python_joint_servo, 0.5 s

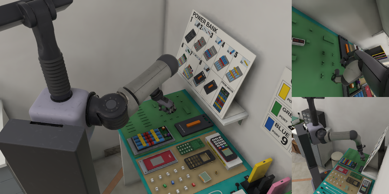R joints 107 37 25 93 82 67 -26, 455 -324 45, 0 0 -100, -13 -99 0, 13, tips 14 22 90, 14 58 91, 5 37 62, -8 34 55. Torso joints 842. Base. Camera -538 -363 1052, 73 11 -67, 15 -99 0
arm.servo_j([1.862, 0.637, 0.431, 1.626, 1.425, 1.171, -0.459])
arm.gripper.move(0.013)
arm.move_thumb(0.014, 0.022, 0.090)
arm.move_index(0.014, 0.058, 0.091)
arm.move_middle(0.005, 0.037, 0.062)
arm.move_ring(-0.008, 0.034, 0.055)
torso.move(0.842)
base.move(0.000, 0.000, 0.000)

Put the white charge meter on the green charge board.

arm.servo_j([1.853, 0.621, 0.343, 1.509, 1.019, 0.737, -0.917])
arm.move_thumb(0.014, 0.021, 0.090)
arm.move_index(0.014, 0.057, 0.092)
